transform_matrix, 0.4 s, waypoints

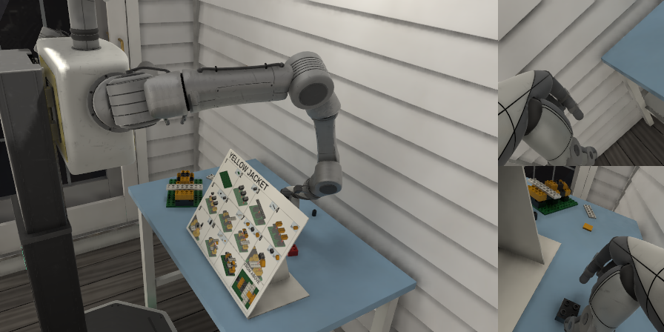R 544 -215 809, -26 4 -97, 13 99 0, 34, tips 13 16 134, 16 85 135, 7 47 80, -11 43 71. L 470 469 902, 0 0 -100, -98 17 0, 27, tips 14 -21 134, 16 -80 135, 7 -47 80, -11 -43 71. Base. Camera -170 -1097 1572, 49 74 -46, 85 -52 6
right matrix: -0.958 0.130 -0.256 0.544 0.125 0.992 0.036 -0.215 0.259 0.003 -0.966 0.809; gripper: 0.034; thumb: 0.013 0.016 0.134; index: 0.016 0.085 0.135; middle: 0.007 0.047 0.080; ring: -0.011 0.043 0.071
left matrix: -0.174 -0.985 -0.004 0.470 -0.985 0.174 -0.002 0.469 0.003 0.003 -1.000 0.902; gripper: 0.027; thumb: 0.014 -0.021 0.134; index: 0.016 -0.080 0.135; middle: 0.007 -0.047 0.080; ring: -0.011 -0.043 0.071
base: 0.000 0.000 0.000

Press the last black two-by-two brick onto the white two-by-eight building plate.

right matrix: -0.958 0.130 -0.257 0.543 0.125 0.991 0.037 -0.218 0.259 0.004 -0.966 0.787; gripper: 0.025; thumb: 0.014 0.022 0.134; index: 0.016 0.080 0.135; middle: 0.007 0.046 0.080
left matrix: -0.174 -0.985 -0.004 0.470 -0.985 0.174 -0.003 0.469 0.003 0.003 -1.000 0.902; gripper: 0.026; thumb: 0.013 -0.021 0.134; ring: -0.011 -0.044 0.071
